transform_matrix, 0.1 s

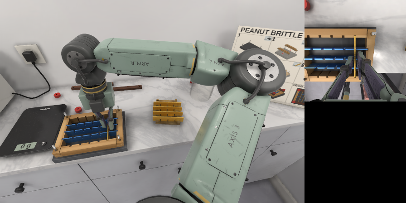R 522 211 65, 0 0 -100, 33 -94 0, 13. Base. Head 9 43. Camera 238 12 450, 73 11 -68, 15 -99 0
matrix: 0.944 0.330 0.002 0.522 0.330 -0.944 0.001 0.211 0.002 -0.001 -1.000 0.065; gripper: 0.013
base: 0.000 0.000 0.000
head: 0.149 0.746

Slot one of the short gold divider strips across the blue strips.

matrix: 0.941 0.339 0.002 0.524 0.339 -0.941 0.001 0.205 0.002 -0.001 -1.000 0.072
